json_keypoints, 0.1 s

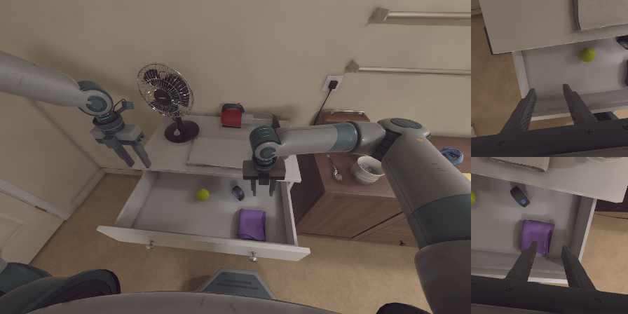R 443 -69 245, 1 -11 -99, 1 -99 11, 51. L 477 403 326, 0 0 -100, 0 -100 0, 56. Base. Head 5 48. Camera 134 8 783, 66 6 -75, 9 -100 0
{"right": {"points": [441.8, -55.7, 364.4, 442.3, -34.1, 241.2, 442.9, -104.2, 249.1]}, "left": {"points": [477.3, 403.0, 446.0, 477.3, 364.8, 326.0, 477.1, 441.0, 326.0]}, "base": [0.0, 0.0, 0.000], "head": [0.089, 0.837]}

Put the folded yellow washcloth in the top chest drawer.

{"right": {"points": [457.9, -98.3, 397.1, 457.8, -71.5, 275.0, 458.4, -141.8, 279.9]}, "left": {"points": [477.4, 403.2, 445.9, 477.4, 365.1, 325.9, 477.2, 441.3, 325.9]}, "base": [-0.3, 0.0, 0.000]}
